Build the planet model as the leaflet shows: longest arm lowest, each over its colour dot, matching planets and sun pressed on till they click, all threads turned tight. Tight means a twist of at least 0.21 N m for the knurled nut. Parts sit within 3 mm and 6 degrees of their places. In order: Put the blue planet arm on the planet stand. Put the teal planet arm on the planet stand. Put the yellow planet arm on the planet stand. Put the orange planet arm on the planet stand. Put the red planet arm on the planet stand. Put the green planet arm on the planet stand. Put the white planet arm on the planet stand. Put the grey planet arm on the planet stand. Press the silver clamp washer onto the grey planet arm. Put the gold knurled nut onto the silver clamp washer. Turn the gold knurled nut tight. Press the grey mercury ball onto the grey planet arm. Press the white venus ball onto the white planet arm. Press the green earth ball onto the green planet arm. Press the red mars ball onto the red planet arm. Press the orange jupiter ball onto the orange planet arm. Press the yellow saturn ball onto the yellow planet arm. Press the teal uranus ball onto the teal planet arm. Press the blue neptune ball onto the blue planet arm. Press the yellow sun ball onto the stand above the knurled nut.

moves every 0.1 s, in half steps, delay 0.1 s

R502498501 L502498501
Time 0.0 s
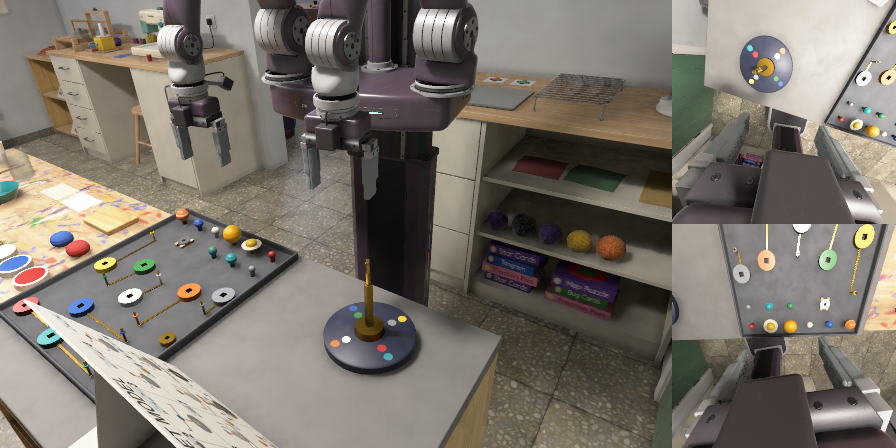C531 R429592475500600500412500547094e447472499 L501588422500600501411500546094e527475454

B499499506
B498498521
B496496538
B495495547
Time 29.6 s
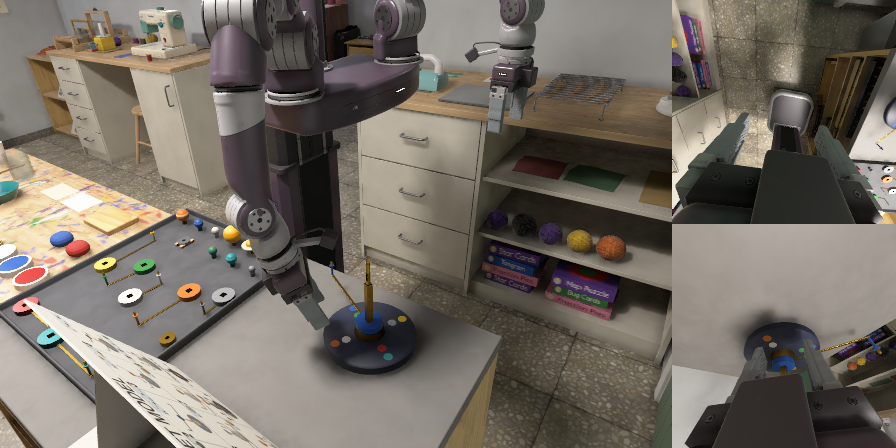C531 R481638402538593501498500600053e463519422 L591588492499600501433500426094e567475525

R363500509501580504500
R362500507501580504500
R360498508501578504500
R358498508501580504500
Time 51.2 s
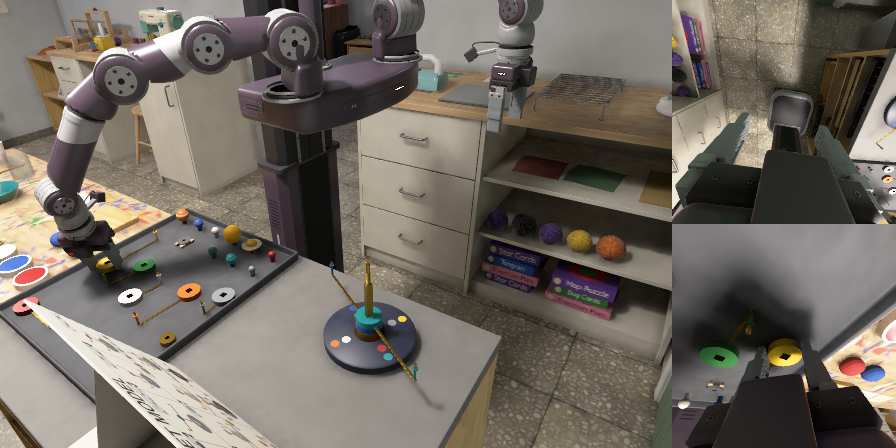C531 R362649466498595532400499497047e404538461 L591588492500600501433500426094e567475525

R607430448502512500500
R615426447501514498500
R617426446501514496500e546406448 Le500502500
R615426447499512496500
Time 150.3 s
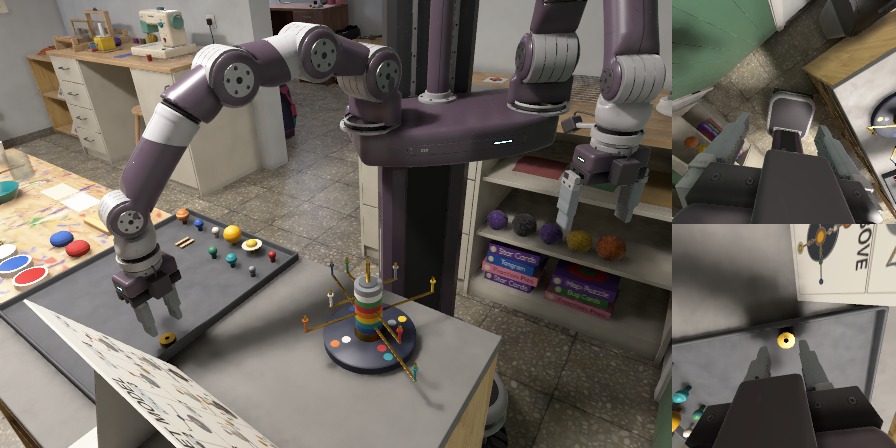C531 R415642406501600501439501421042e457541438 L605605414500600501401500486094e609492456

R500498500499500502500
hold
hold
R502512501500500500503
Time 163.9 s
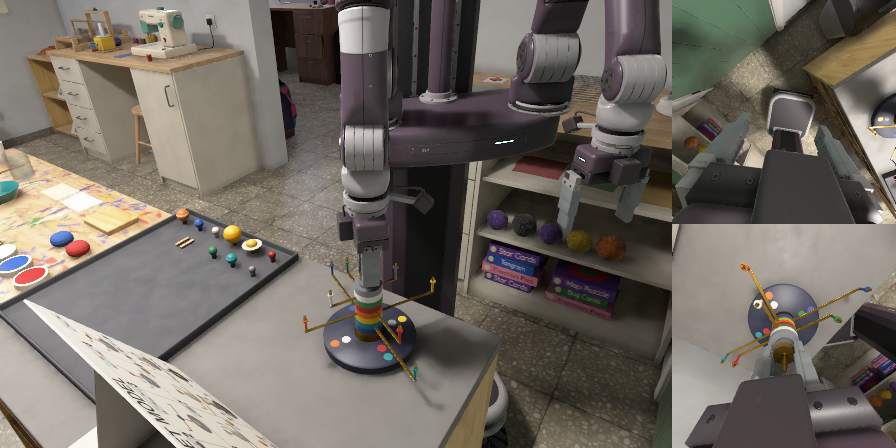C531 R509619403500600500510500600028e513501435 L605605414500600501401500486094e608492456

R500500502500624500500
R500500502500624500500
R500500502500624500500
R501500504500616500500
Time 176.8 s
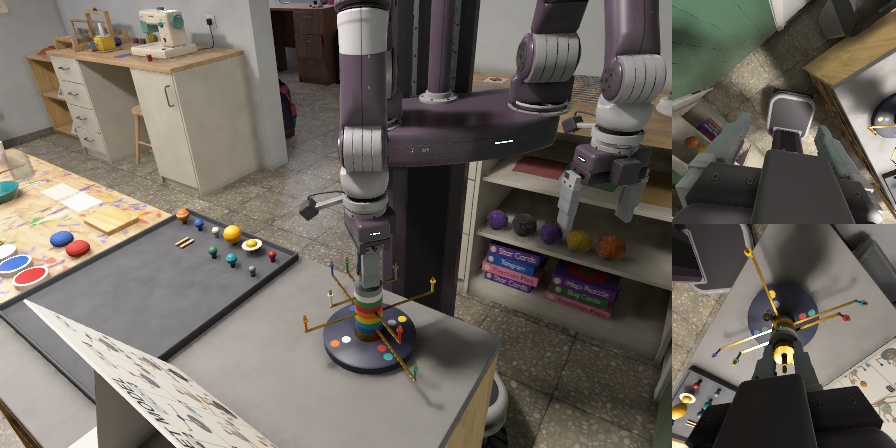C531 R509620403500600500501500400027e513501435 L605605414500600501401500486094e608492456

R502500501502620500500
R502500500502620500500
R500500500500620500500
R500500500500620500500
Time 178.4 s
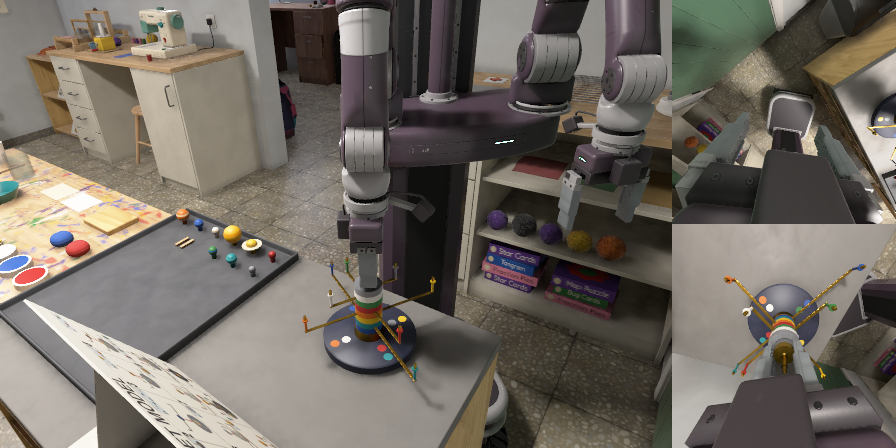C531 R510620403500600500533500594027e513502435 L606605414500600501401500486094e608492456

R499500502500620500500
R499500502500620500500
R499500502500612500500
R499500502500572500500
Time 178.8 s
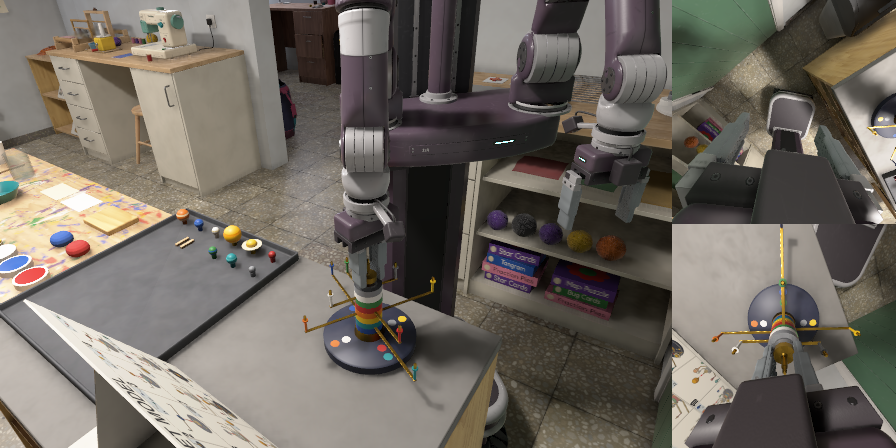C531 R509620402500600500593500536027e513502435 L606605414500600501401500486094e608492456

hold
R499500502500504500500
hold
R499500502500498500510
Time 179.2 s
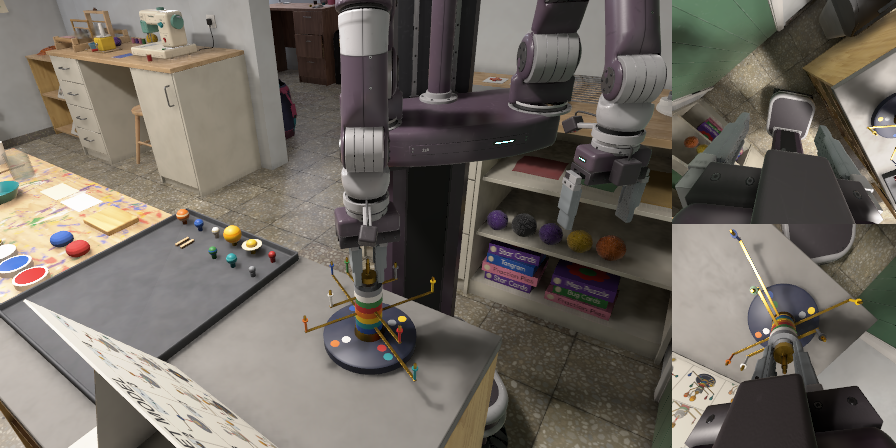C531 R509620402500600500599500514027e513502435 L606605414500600501401500486094e608492456

R500500502500486500500
R500498502500468500500
R500498502500432500500
R500498502500400500500
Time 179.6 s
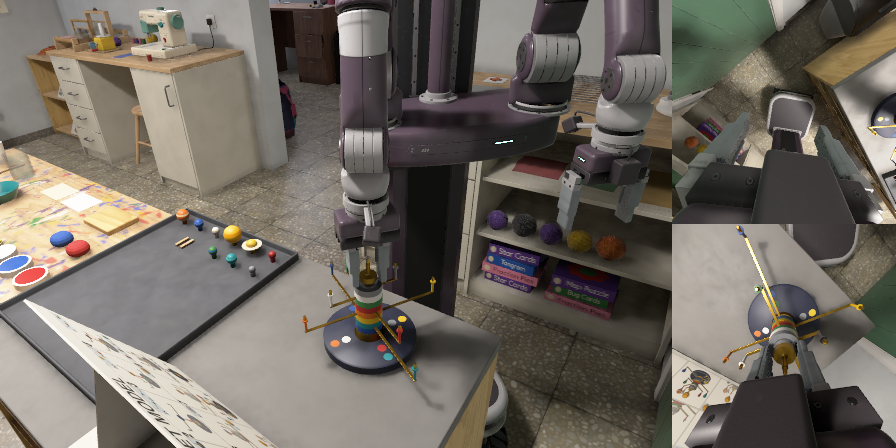C531 R509620403500600500595500530037e513502434 L605605414500600501401500486094e608492456

R502498501500384500500
R502498501500380500500
R500498502500380500500
R500498502500378500500
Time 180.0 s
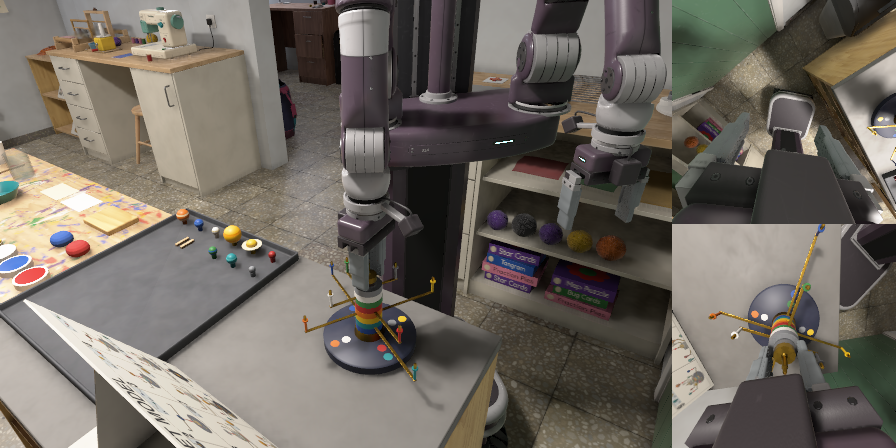C531 R509620403500600500551500586037e513502434 L605605414500600501401500486094e608492456

R500498502500380500500
R500498502500380500500
R500498502500380500500
R500498502500380500500
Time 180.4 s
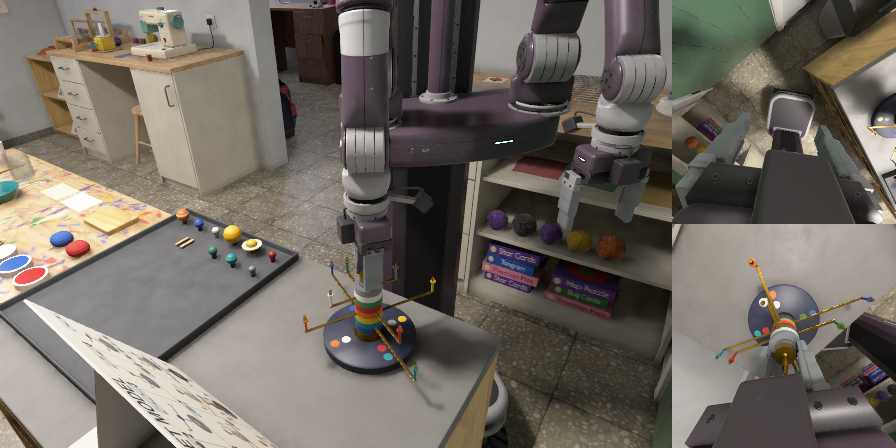C531 R509620403500600500467500594037e513502434 L605605414500600501401500486094e608492456

R500498502500380500500
R500498502500380500500
R500498502500378500500
R500498502500380500500
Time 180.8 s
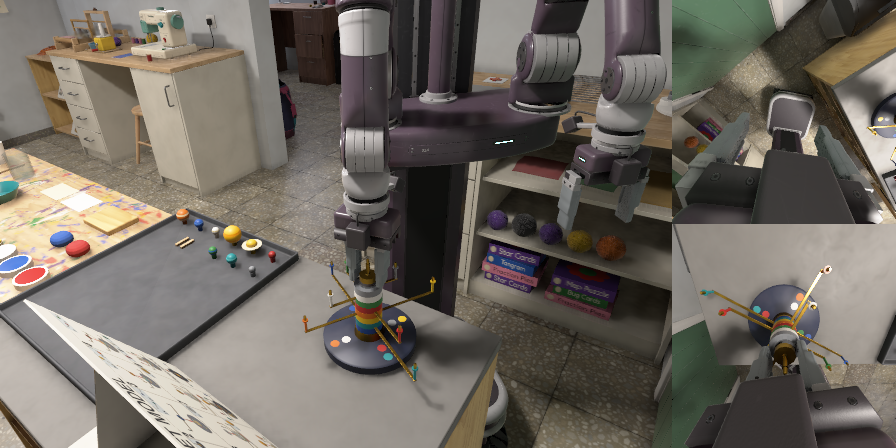C531 R509620403500600500403500525037e513502435 L605605414500600501401500486094e608492456

R500498502500380500500
R500498502500380500500
R500498502500380500500
R500498502500380500500
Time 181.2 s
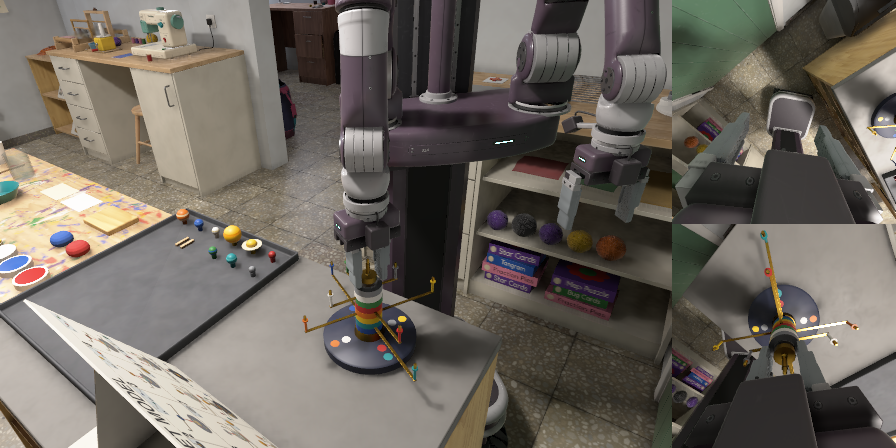C531 R509620403500600500419500442037e513502435 L605605414500600501401500486094e608492456

R500500502500378500500
R500500502500380500500
R500498502500380500500
R500498502498380500500
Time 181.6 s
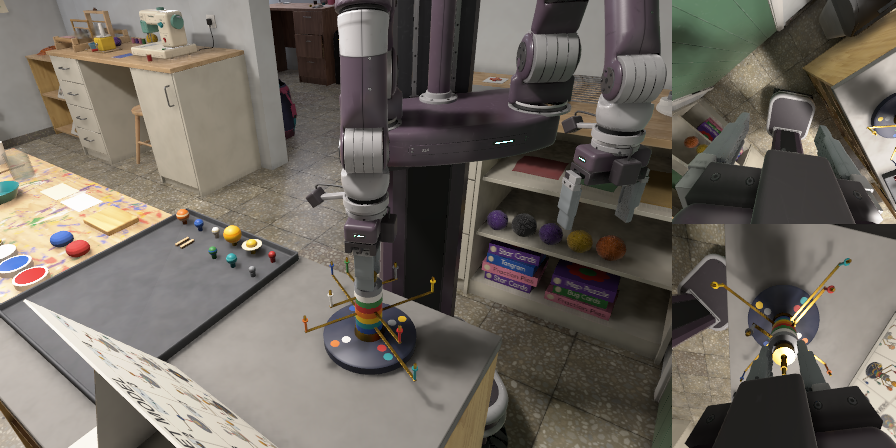C531 R509620402500600500493500400037e513502434 L605605414500600501401500486094e608492456

R500498502498380500500
R501498504500378500500
R500498502500378500500
R500498502500388500500
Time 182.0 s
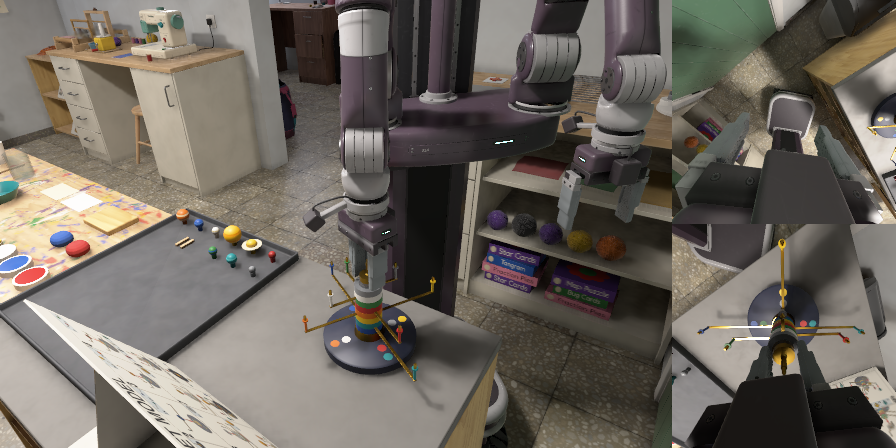C531 R509620403500600500572500431037e513502434 L605605414500600501401500486094e608492456

R500498502500430500500
R500498502500472500500
hold
hold
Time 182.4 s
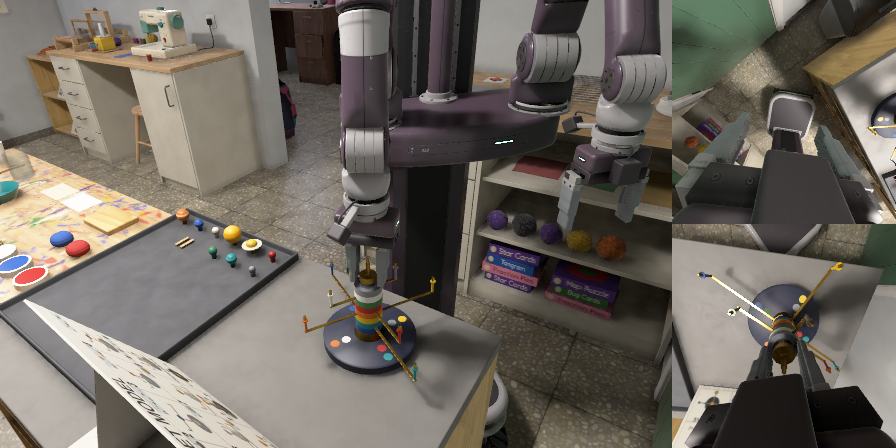C531 R509620403500600501595500468037e513502434 L605605414500600501401500486094e608492456

R500498502498516500463
R500498502498534500500
R500498502500568500500
R500498502500600500500
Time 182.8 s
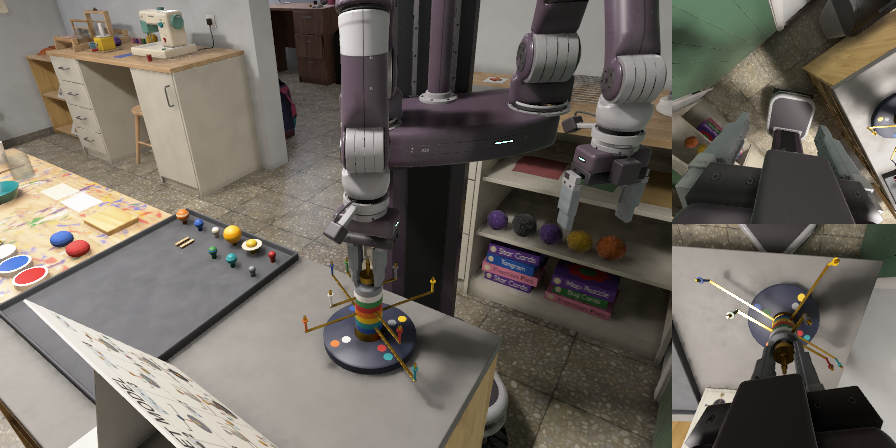C531 R509620402500600500588500452028e513502434 L605605414500600501401500486094e608492456

R502498501500618500500
R502498501500620500500
R502498501500622500500
R502498501500620500500
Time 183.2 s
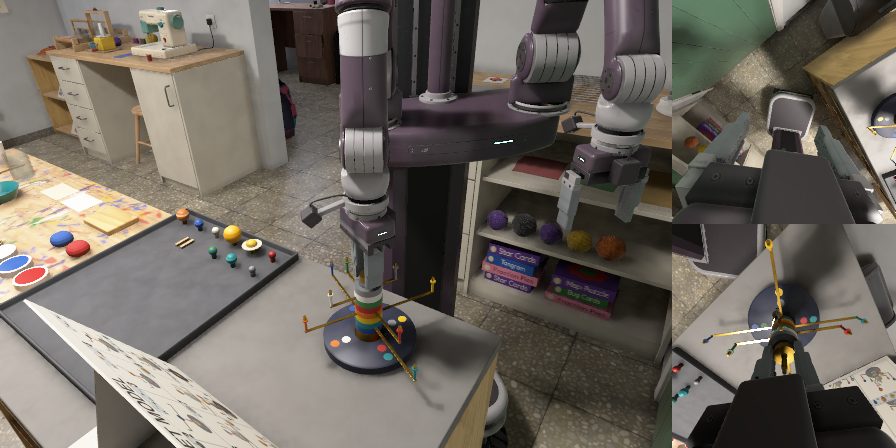C531 R509620403500600500523500403028e513502434 L605605414500600501401500486094e608492456

R502498501500622500500
R502498501500620500500
R502498500500620500500
R502498500500620500500
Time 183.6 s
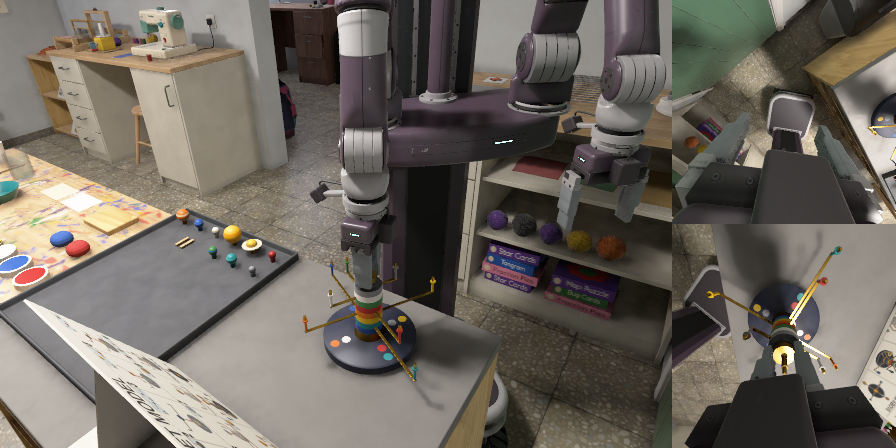C531 R509620403500600500440500420028e513502435 L605605414500600501401500486094e608492456

R502498500500620500500
R502498500500622500500
R502498500500622500500
R502498500498620500500
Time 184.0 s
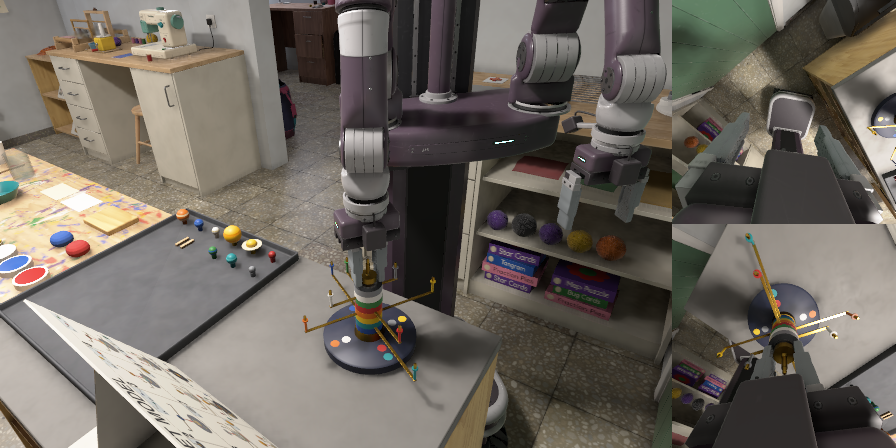C531 R509620403500600501400500495028e513502434 L605605414500600501401500486094e608492456

R500498500498620500500
R500498498498620500500
R500498500500622500500
R500498500500622500500
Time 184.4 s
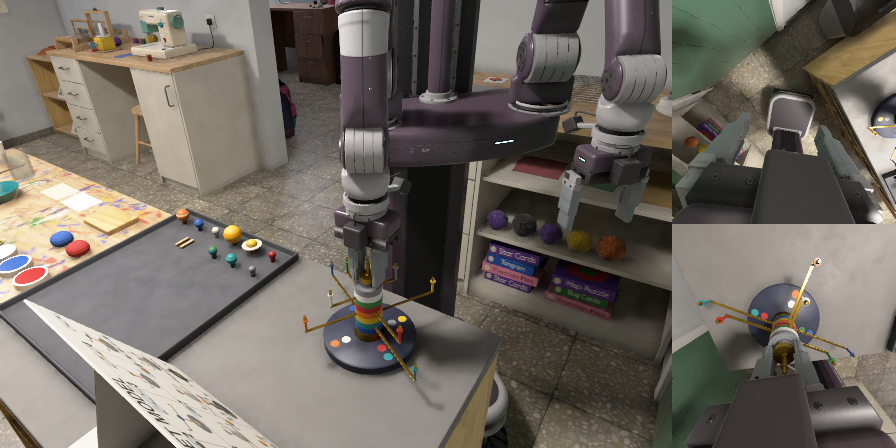C531 R509620403500600500432500573028e513502434 L606605414500600501401500486094e608492456

R500498500500620500500
R500498500500620500500
R498498500500620502500
R498498500500620502500
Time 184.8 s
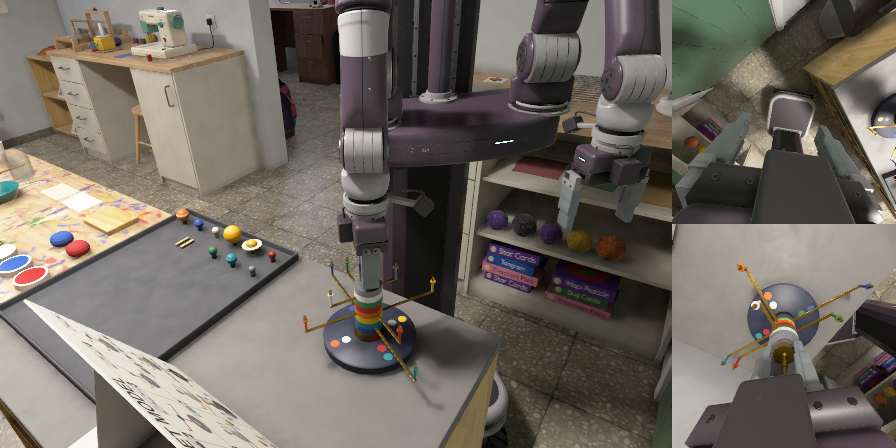C531 R510620403500600500512500599028e513502434 L606605414500600501401500486094e608492456

R498498500500622500500
R500498502500622500500
R500498502500620500500
R500498502500612500500
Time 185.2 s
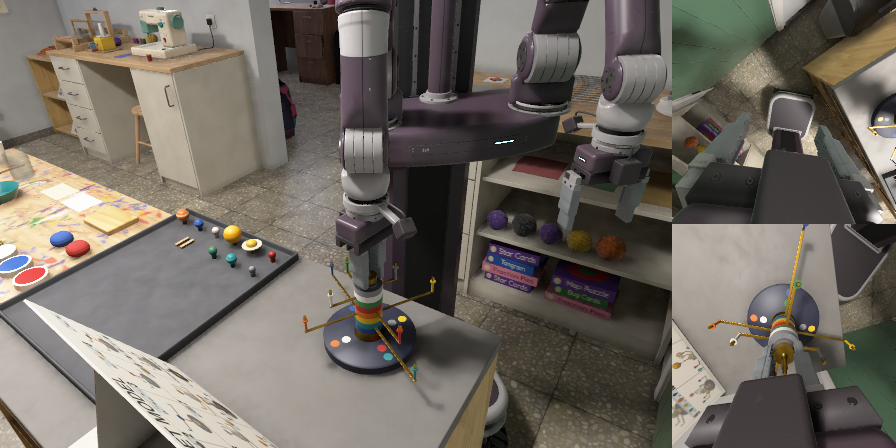C531 R509620403500600500584500554028e513502434 L605605414500600501401500486094e608492456

R500498502500574500500
hold
hold
hold
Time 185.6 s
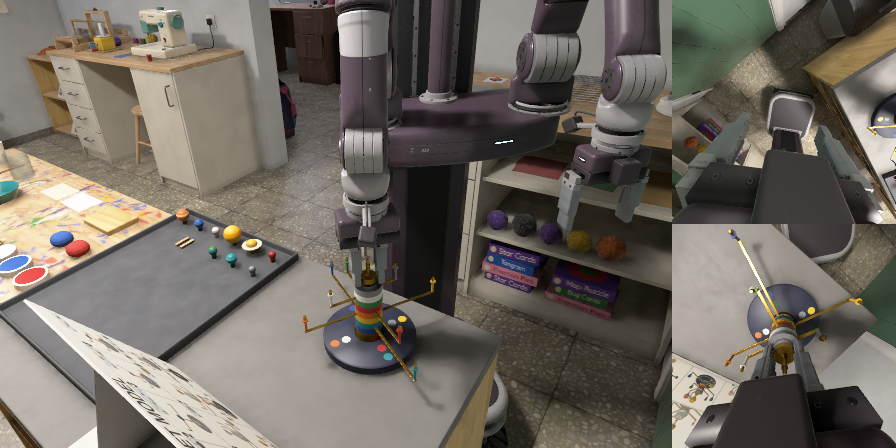C531 R509620402500600500599500514028e513502434 L605605414500600501401500486094e608492456

R500498502500486500510
R500498502500468500508
R500498502500432500500
R500498502500400500500
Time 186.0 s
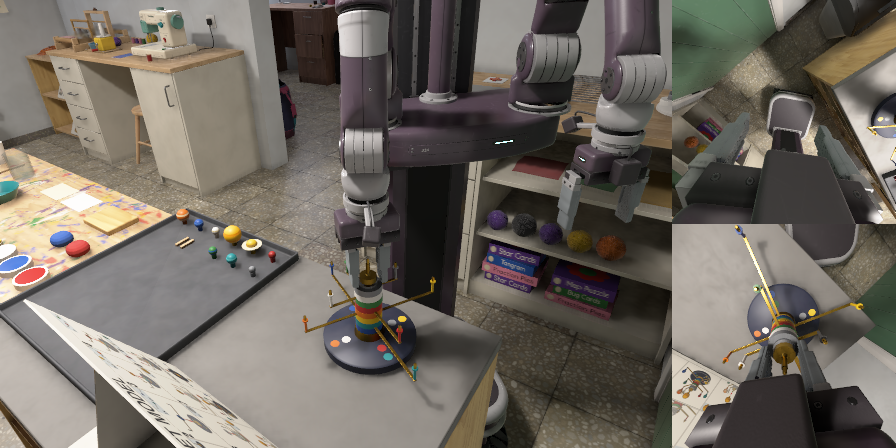C531 R509620402500600500596500530036e513502434 L605605414500600501401500486094e608492456

R500498502500382500500
R500500502500378500500
R500500502500380500500
R500498502500380500500
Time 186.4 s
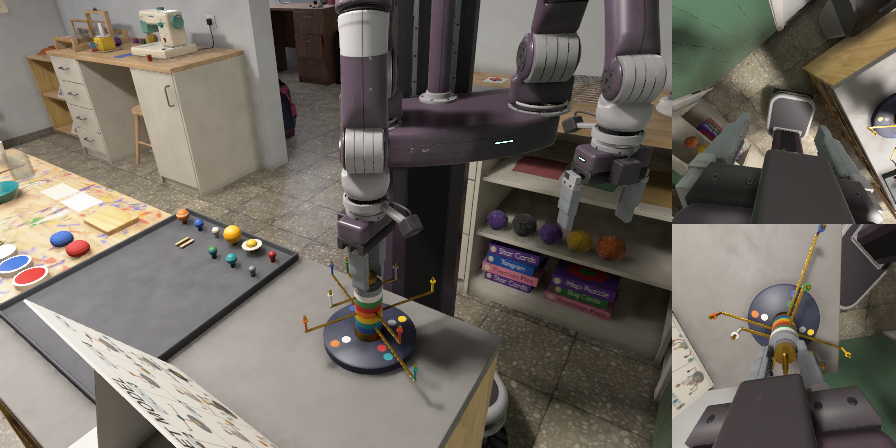C531 R509621402500600500541500591036e513502434 L605605414500600501401500486094e608492456

R501498504500380500500
R501498504500380500500
R500498502500380500500
R500498502500378500500
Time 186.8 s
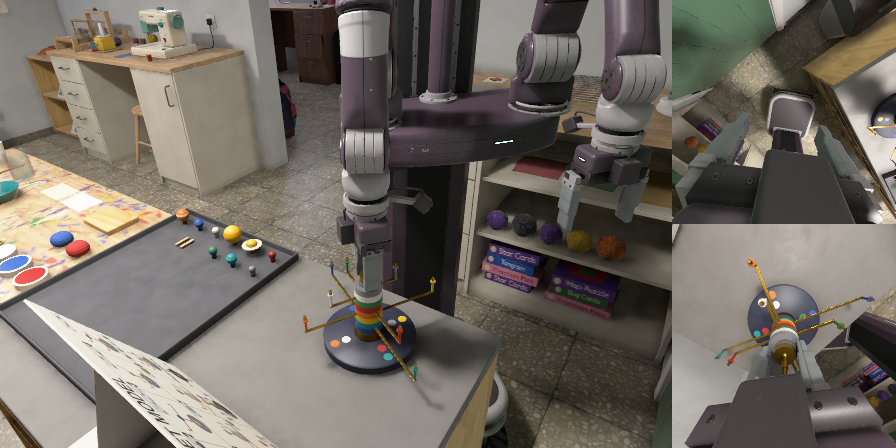C531 R509621403500600500457500590036e513502434 L605605414500600501401500486094e608492456

R500498502500380500500
R500498502500380500500
R500498502500380500500
R500498502500380500500
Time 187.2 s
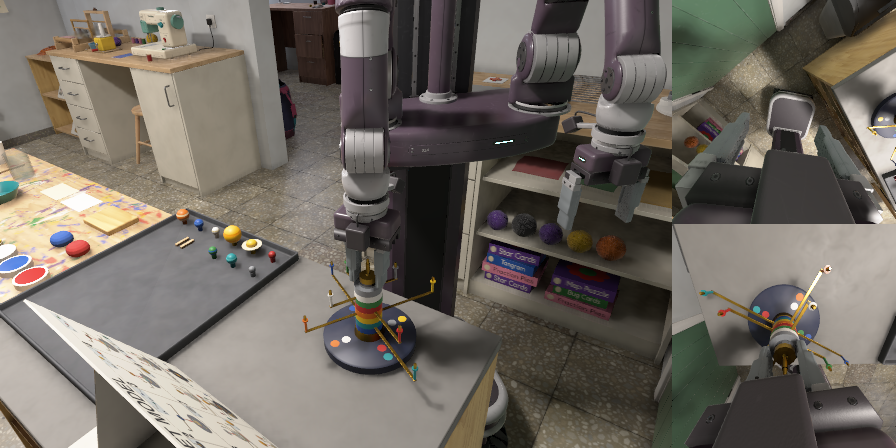C531 R509620403500600500403500525036e513502434 L605605414500600501401500486094e608492456

R500498502500380500500
R500498502500380500500
R500498502500378500500
R500498502500380500500
